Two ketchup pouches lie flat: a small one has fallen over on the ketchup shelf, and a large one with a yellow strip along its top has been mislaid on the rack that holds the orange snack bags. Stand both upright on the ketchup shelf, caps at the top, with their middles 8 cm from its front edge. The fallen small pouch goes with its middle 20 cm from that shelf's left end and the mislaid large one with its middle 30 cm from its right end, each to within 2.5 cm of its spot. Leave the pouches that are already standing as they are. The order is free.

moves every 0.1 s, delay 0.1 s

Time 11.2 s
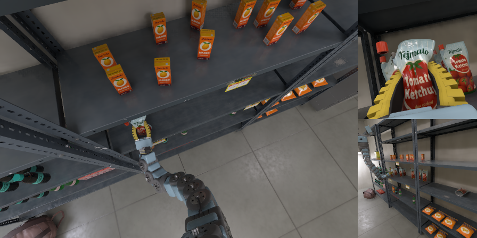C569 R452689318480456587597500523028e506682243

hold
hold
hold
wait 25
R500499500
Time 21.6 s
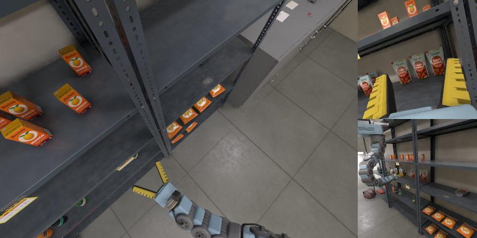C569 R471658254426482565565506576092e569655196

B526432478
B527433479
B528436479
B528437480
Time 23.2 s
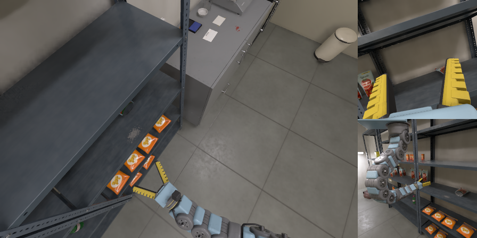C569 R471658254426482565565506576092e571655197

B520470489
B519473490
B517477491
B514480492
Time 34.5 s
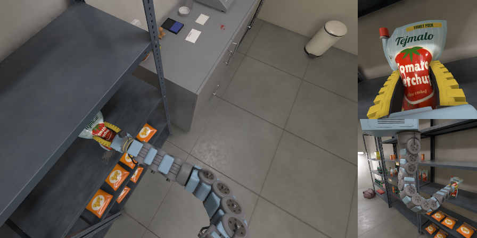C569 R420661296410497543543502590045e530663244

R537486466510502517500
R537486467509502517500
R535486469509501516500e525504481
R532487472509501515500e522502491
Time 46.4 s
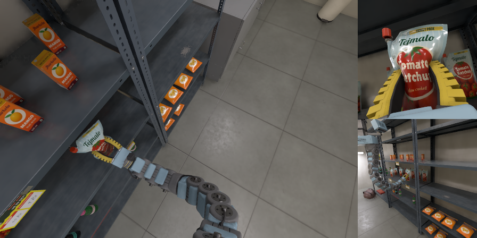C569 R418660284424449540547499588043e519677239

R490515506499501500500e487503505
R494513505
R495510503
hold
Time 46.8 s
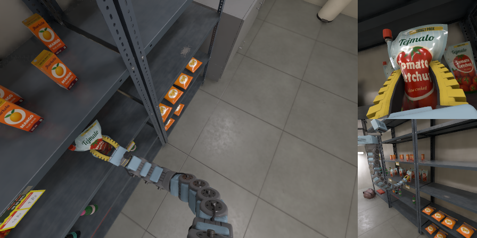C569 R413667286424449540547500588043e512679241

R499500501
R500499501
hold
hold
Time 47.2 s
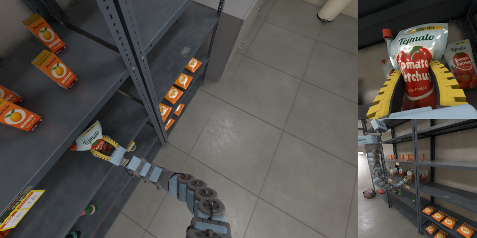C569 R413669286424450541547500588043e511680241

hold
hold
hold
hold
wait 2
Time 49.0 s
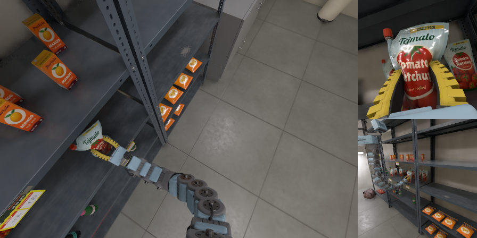C569 R413669286424450541547500588043e512680241

hold
hold
hold
hold
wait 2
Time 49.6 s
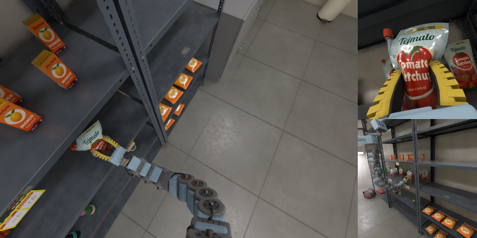C569 R413669286424450541547500588043e511680241

hold
hold
hold
hold
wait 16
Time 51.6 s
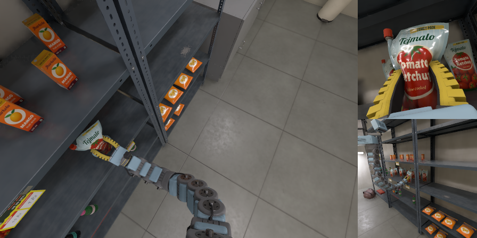C569 R413669286424450541547500588043e512680241

hold
hold
hold
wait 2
R499500500
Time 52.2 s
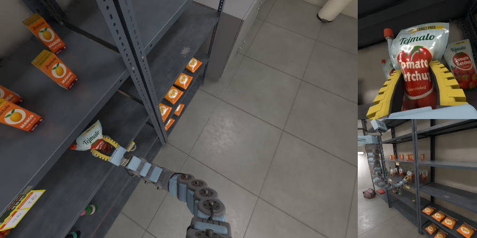C569 R413669286424450541547500588043e512680241

R499502500
hold
R500501501500500500522
hold
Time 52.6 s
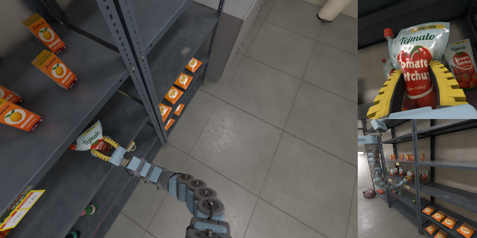C569 R412670286424450541547500588043e511680241

hold
hold
R500501500500500500526
hold
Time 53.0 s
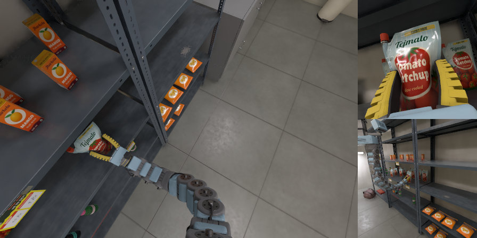C569 R412670286424450541547500588077e511680241

R500500500
hold
R502499500
R509498496
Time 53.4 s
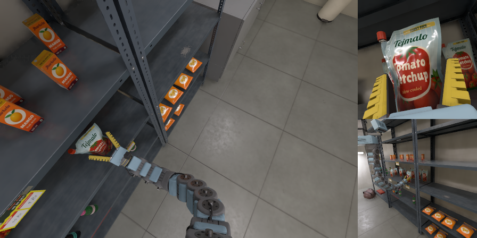C569 R413670286424450541547499588091e511680241

R518497491
R524499487
R526500486
R528500485
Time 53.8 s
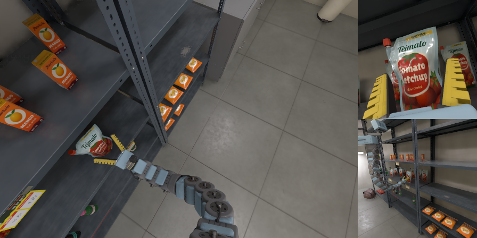C569 R422669281423450541547500588091e522679238

R528500485
R525501487500499500500
R521500489
R511499494
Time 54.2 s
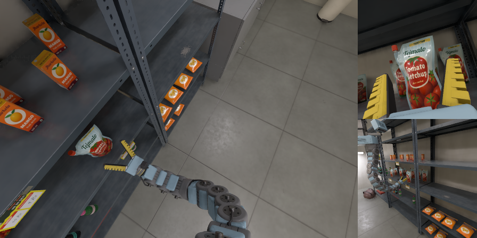C569 R433670276423451541547500588091e532678235

R503500499
hold
hold
hold
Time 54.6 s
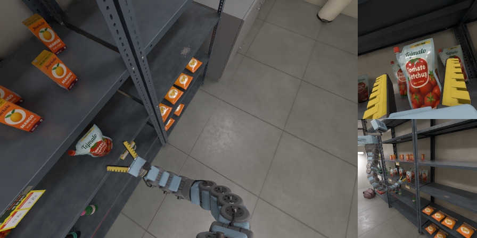C569 R434669275423451541547500588091e534678234

hold
hold
hold
hold
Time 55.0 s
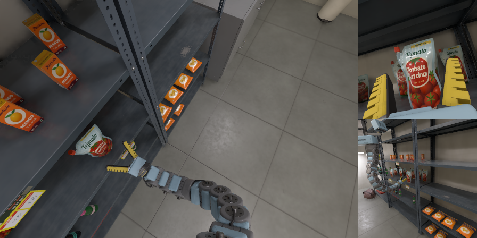C569 R434669275423451540547500588091e534678235

hold
hold
hold
hold
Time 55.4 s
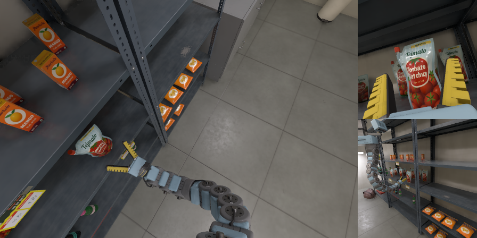C569 R434669275423451541547500588091e534678235

hold
hold
hold
hold
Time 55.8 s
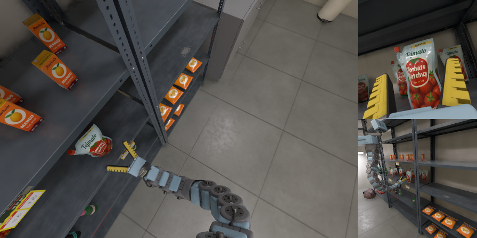C569 R434669275423451541547500588091e534678235

hold
hold
hold
hold
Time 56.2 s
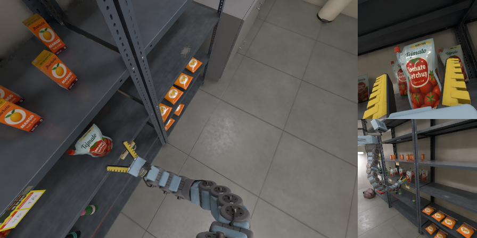C569 R434669275423451541547500588091e534678235

hold
hold
hold
hold
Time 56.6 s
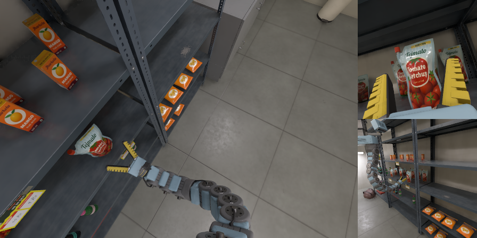C569 R434669275423451541547500588091e534678235

hold
hold
hold
hold
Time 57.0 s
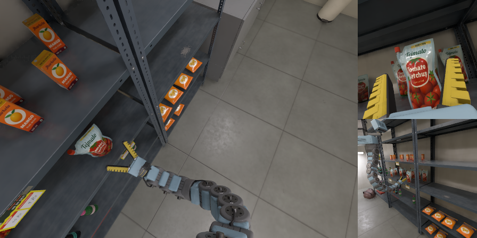C569 R434669275423451541547500588091e534678235

done
